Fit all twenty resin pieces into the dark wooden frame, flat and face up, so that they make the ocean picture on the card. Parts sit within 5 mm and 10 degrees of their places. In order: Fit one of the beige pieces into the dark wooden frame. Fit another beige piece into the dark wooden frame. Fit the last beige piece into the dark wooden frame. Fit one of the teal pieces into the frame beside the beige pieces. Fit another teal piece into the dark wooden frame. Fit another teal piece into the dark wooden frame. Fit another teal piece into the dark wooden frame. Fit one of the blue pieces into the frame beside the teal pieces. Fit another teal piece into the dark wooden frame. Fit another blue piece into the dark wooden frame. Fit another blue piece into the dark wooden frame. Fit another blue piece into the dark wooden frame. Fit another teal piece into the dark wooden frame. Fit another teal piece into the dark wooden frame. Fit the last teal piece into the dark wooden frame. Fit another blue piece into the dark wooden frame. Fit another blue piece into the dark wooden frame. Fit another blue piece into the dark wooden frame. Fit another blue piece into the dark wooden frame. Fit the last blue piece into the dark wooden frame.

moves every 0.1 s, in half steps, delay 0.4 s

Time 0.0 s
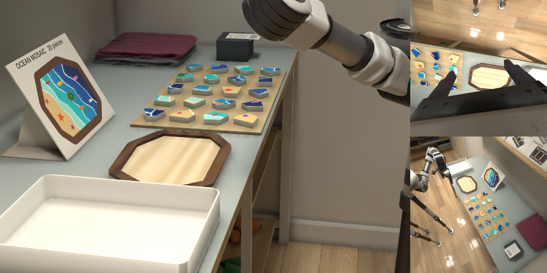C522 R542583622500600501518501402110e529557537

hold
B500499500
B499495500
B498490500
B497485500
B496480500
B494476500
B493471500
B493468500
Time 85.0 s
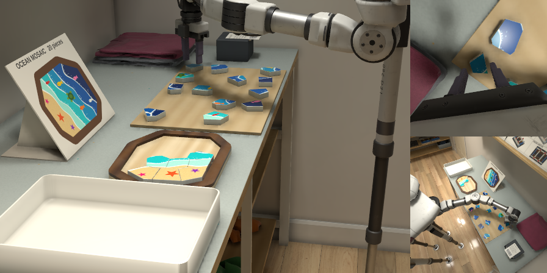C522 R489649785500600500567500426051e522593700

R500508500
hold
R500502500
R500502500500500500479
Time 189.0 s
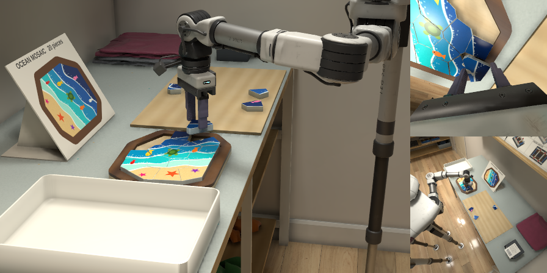C522 R493645632500600500455500589053e566590577

hold
hold
hold
R500502500
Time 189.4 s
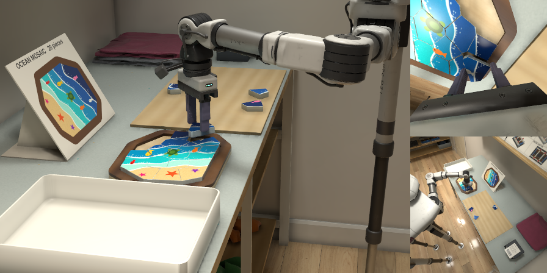C522 R493646631500600500452500588053e567590576

R501508499
R501510499
R500510500
R500508500
R499508499
R498506494
R495504491
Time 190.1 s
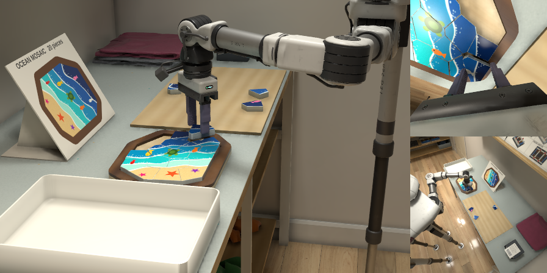C522 R494647631500600500452500588053e567591576

R496504493
hold
R500504500
R500506500
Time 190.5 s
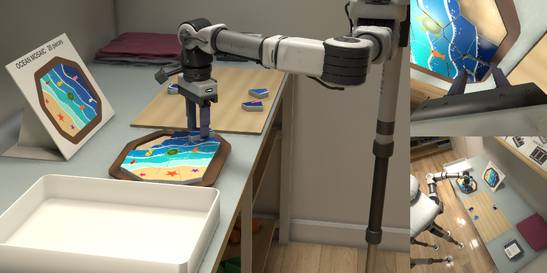C522 R493649631500600500452500588053e567592576

hold
R500504500500500500510
R499502501500500500506
hold
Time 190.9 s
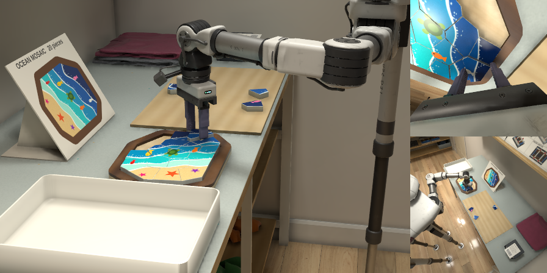C522 R493650630500600500452500588053e567592576

hold
hold
hold
hold
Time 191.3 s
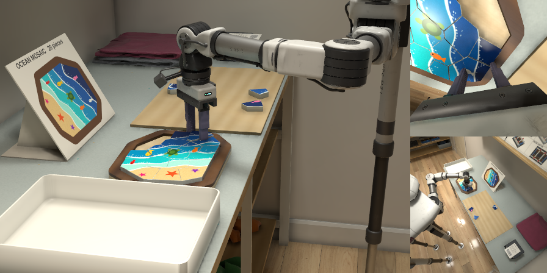C522 R493651630500600500452500588053e567593576

hold
R500486500
R501474501
R500468508500506500500
R497472521500514500497
R490480549500530500500
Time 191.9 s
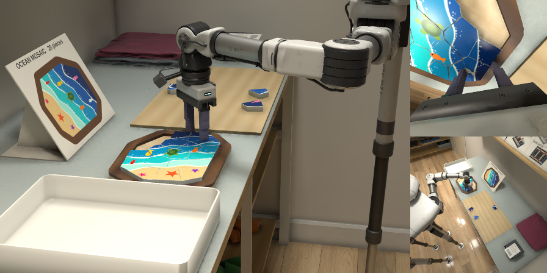C522 R493651630500600500452500588059e567593576

R486490577500548500500
R481496602500566500500
R480500616500574500500
R479500623500578500500e413512559
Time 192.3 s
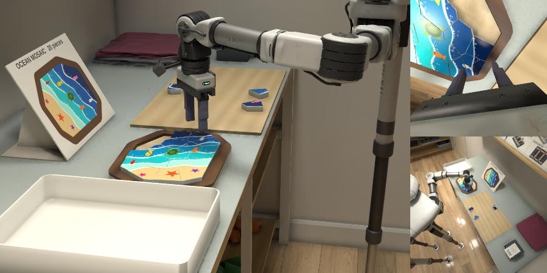C522 R492644633500600500458500591059e566590577

R479500623500580500500
R479500623500580500500
R480500625500578500500
R480500625501578501500
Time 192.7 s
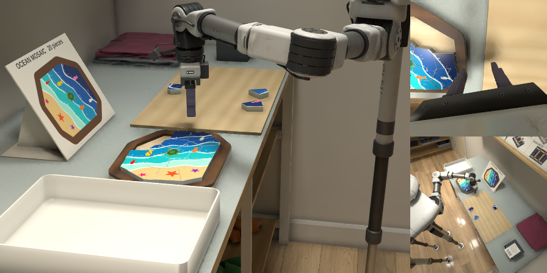C522 R489644654500600500504500600056e552589585

R479500623501578501500
R479500623501578499500
R480502625501580499500
R480502625501580501500
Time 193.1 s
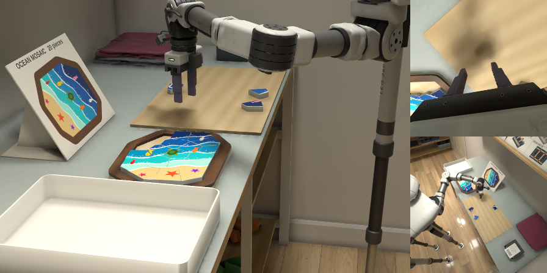C522 R485643680500600499558500582056e534590601

R479504621501578501500
R481508611501570501500
R485514594501558501500
R489516563501540501500
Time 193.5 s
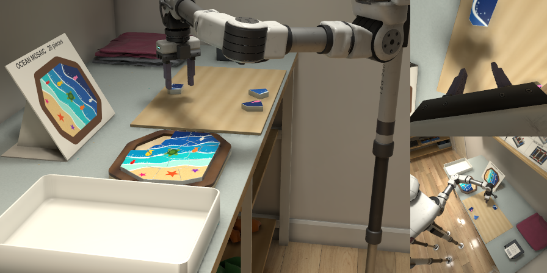C522 R480644706500600500593500537056e520591621

R492516534500522500500
R495514512500510500500
R498510504
R500506500
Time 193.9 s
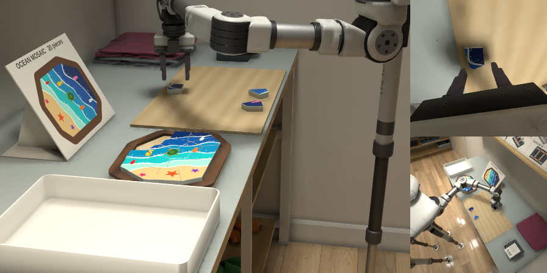C522 R477645726500600500600500495056e514592642

hold
hold
hold
hold
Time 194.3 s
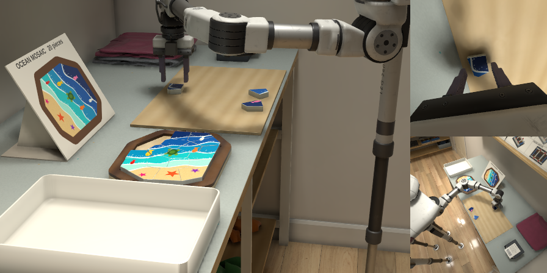C522 R477648731500600500599500484056e513593647

R500506500
R500512500
R501518499
R501518499
R500516500
R500512500
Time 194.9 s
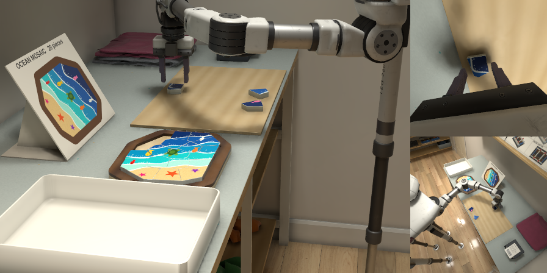C522 R477649730500600500599500484056e513594647

hold
R499504499
R499502499500498500480
hold
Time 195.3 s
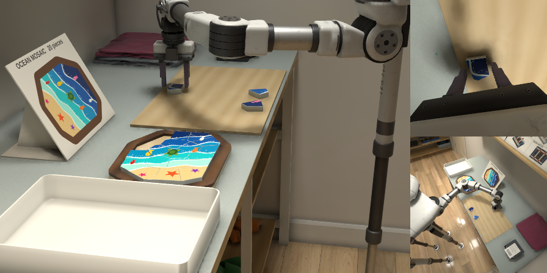C522 R477652730500600500599500484056e513596646

hold
hold
hold
hold
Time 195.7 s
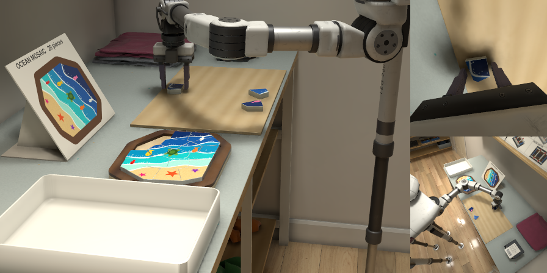C522 R477653730500600500599500485056e513596646

hold
R500500500500500500493
R500500500500500500504
hold
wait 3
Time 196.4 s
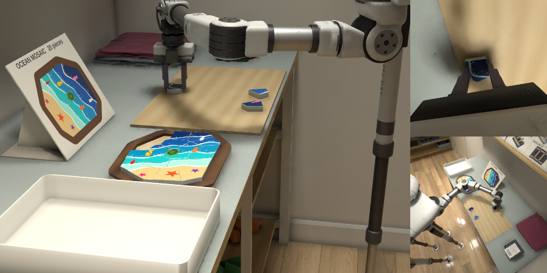C522 R477653730500600500599500485041e513596646

hold
R500488500
R500476500
R500466500
R501466499
R500470492500498500500
R497476479500494500500
R495484449500484500500e508500455
R492492419500476500500
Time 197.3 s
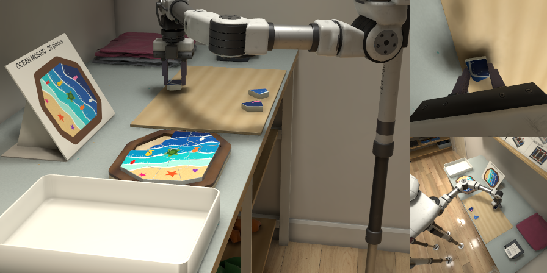C522 R477650730500600500599500485041e513594646

R491498390500470500500
R489500376499466499500
R488500369499462499500
R488500369500462500500
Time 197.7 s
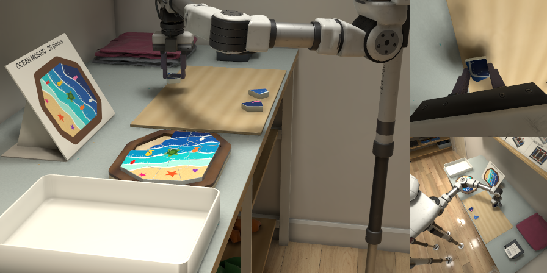C522 R476645727500600500599500488041e514592642

R489498368500462500500
R488498369500462500500
R488500369499462499500
R488500369499462499500e554506431
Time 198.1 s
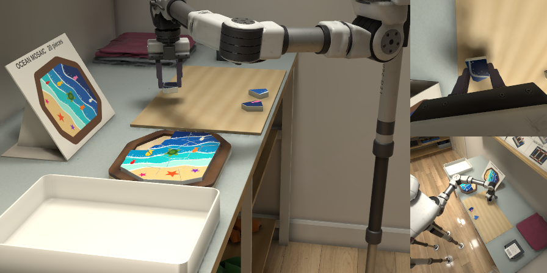C522 R474644701500600500599500514041e520592622

R488500369500462500500
R488500369500462500500
R488500369500462500500
R489500370499464501500
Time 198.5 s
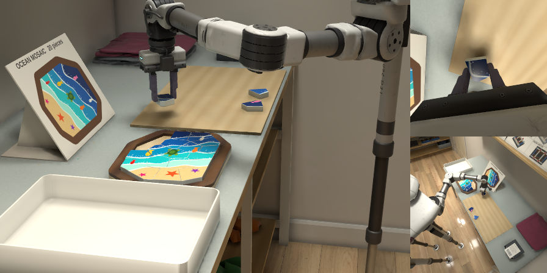C522 R471644674500600500591500541041e530592604

R489502382499466501500
R490506402500472500500
R495510435499480499500
R497510463499490499500
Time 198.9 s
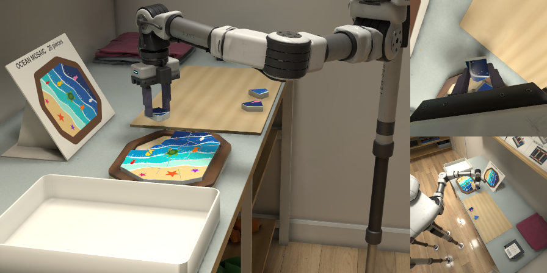C522 R468644650500600501579500561041e542593592

R498508486499496501500
hold
R500502500
hold
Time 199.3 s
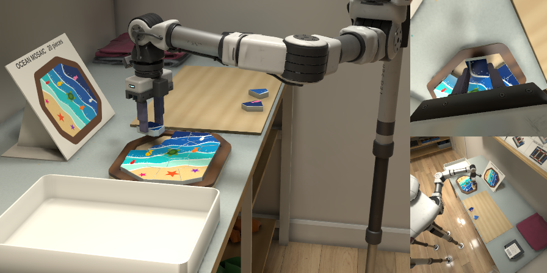C522 R466645626500600500562500578041e549593587

hold
hold
hold
R500506500
R500512500500500497500
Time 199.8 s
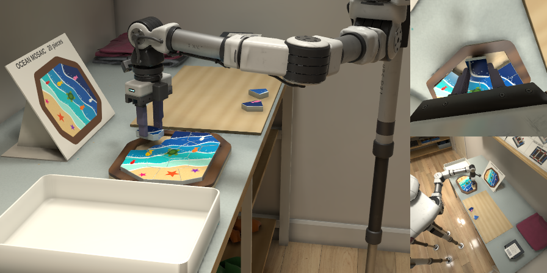C522 R466646624499600500561501579041e549593586

R501514499
R500512500
R500510500
R500508500
R503506497
R504504496
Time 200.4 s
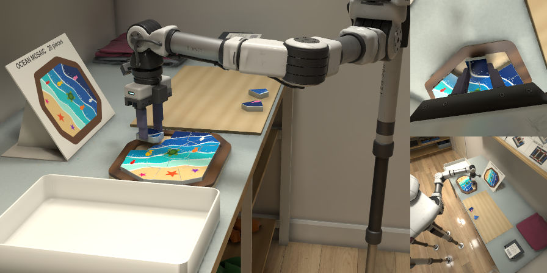C522 R466648624501600500561500579041e549594586

R503502497
R501502499
R500508500
R500514500
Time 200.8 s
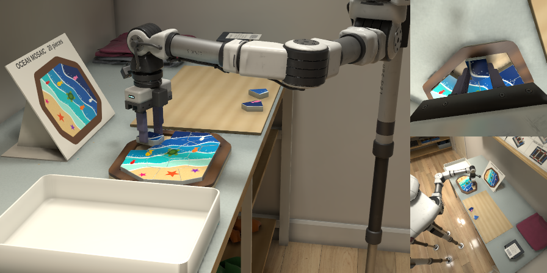C522 R466650624501600500561500579041e549595586

R500512500
hold
R499500499
R499502499500498500510
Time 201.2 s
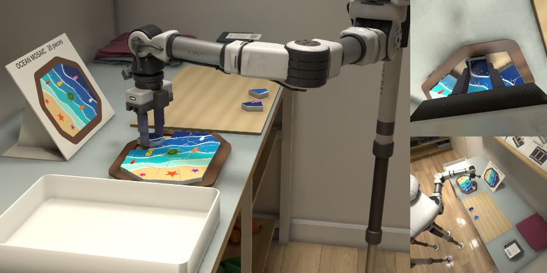C522 R466651623501600500561500579041e549596586

R500502500500500500506
hold
R500502500500500500500
hold
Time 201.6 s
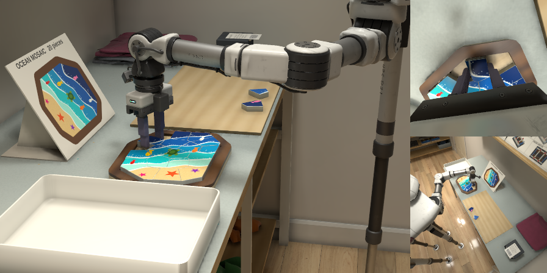C522 R466652623501600500561500579041e549596586

hold
hold
hold
R500488500
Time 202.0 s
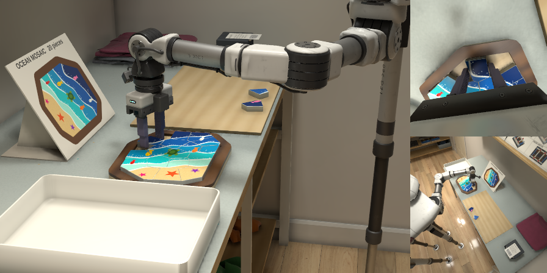C522 R466653623500600500561500579047e549596586

R500476500
R500470500
R501470501
R507474507500498500500
R516478515500496500518e503498497
R538486536500490500500e513498491
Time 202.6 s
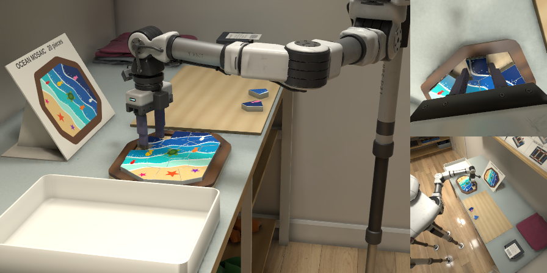C522 R466650623500600500560500580047e549595586

R557492559500484500500e516498488
R578498578500480500500
R588500590500476500500
R595502595500476500500
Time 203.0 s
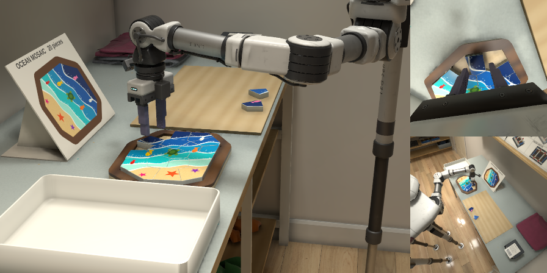C522 R468645625500600500559500580047e550593586

R594500596500476500500
R594500596501474499500
R594500596501474499500
R596500596501474499500
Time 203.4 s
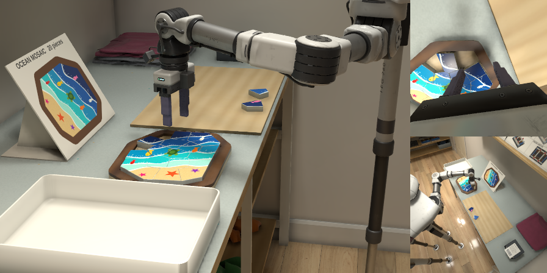C522 R483644639500600500548500588065e554592583

R596502596500476500500
R595502598500476500500
R591504596500476500500e445486546
R583508587501478499500
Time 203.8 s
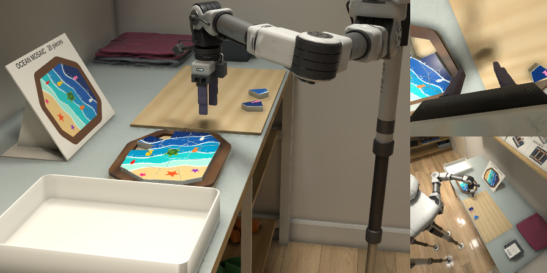C522 R502644659499600500531500595065e554590583

R571512574501480499500
R548514548501486499500
R528518529501492499500
R511516512
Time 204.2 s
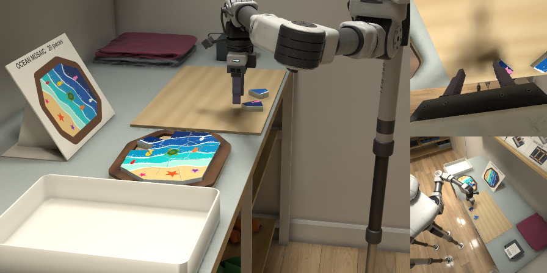C522 R522644678499600499514501599065e545586590

R502512506
hold
hold
hold
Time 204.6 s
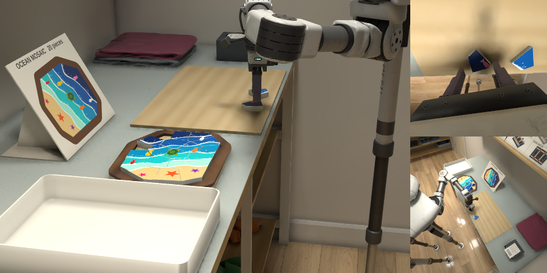C522 R533647689499600500504500600065e537585598

hold
hold
R500504500
R500508500
R500512500
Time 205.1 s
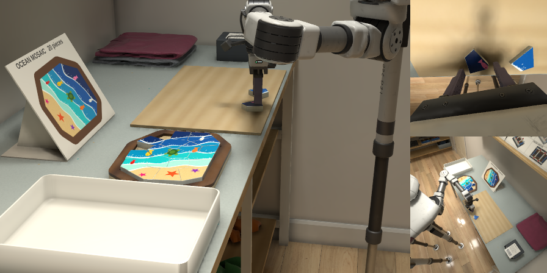C522 R533649690500600500504500600065e536586599

R499514499500502500500
R499512499
R500508500
R500506500
hold
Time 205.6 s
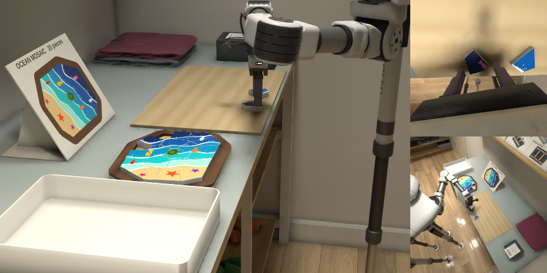C522 R533650690500600500504500600065e536586599

hold
R500500500500500500479
hold
hold
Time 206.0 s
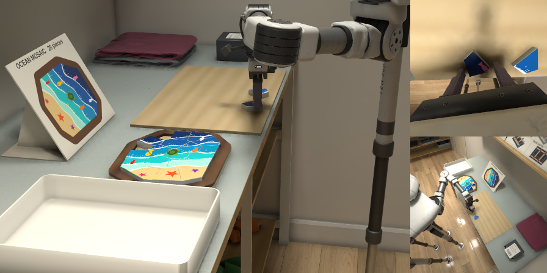C522 R533652690500600500504500600065e536587599

hold
hold
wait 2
R500500500500500500494
hold
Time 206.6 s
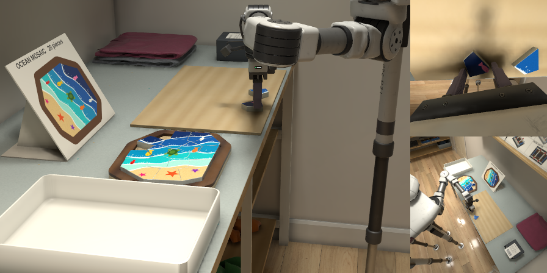C522 R533652690500600500504500600049e536587599

hold
R500488500
R500476500
R500468500
R500468500
R496472496500506500500
R487476488500514500500
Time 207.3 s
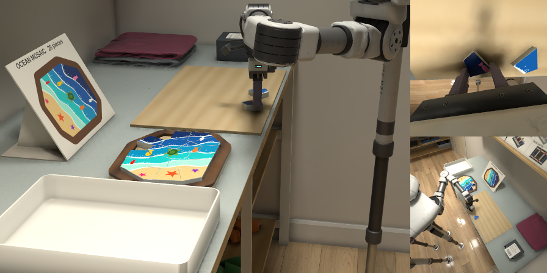C522 R533651690500600500505500600048e536587599

R471484470500532500500
R453494453499550499500
R437498438499564499500
R428500431500574500500
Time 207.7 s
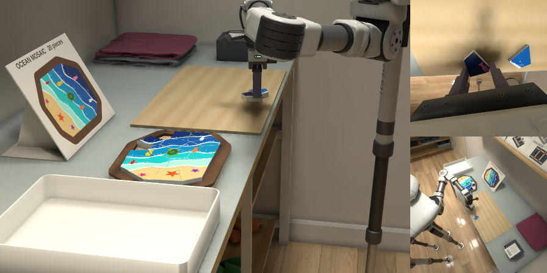C522 R533644689500600500507500600048e537584598

R426500426500580500500
R425500425500582500500e533534471
R425500425500582500500
R424502426500580500500
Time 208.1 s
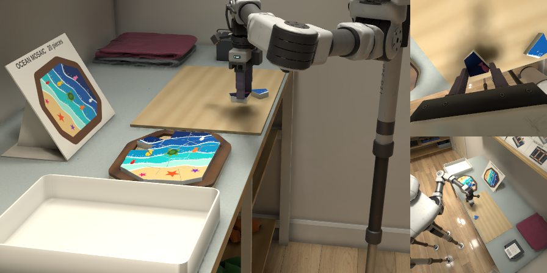C522 R522643679500600500543500590048e543587592

R425502428499580501500
R425500428499582501500
R425500428500582500500
R424500426500582500500
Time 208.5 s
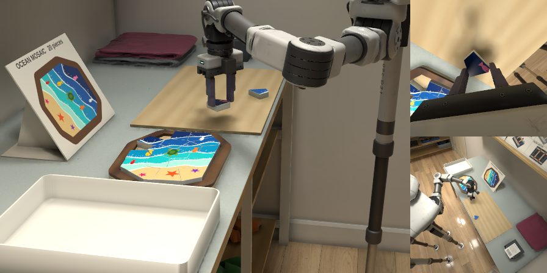C522 R506643664501600501586499552048e550594585

R424500426500582500500
R425502428500580500500
R433504434499572501500
R444508446499562501500
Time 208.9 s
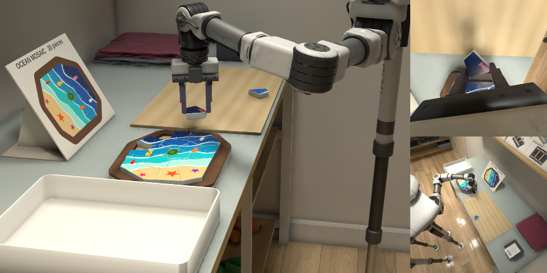C522 R490644649501600500600499497048e553597583

R461508465499542501500
R477508480501524501500
R491508492
R497506497500504500500
